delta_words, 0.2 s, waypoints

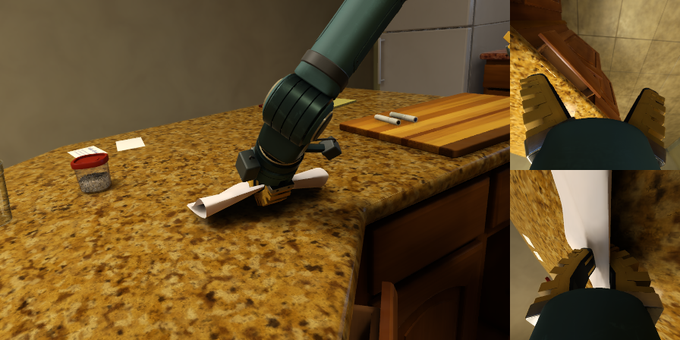R -13 242 592, -28 75 60, 32 66 -67, 2. L 242 43 266, 0 100 0, 44 0 -90, 87. Camera 276, -3 33 94, 99 10 0

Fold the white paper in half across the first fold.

R right 6 down 10 near 12 tipnear 26 tipright 12 open 40 L away 1 open 1
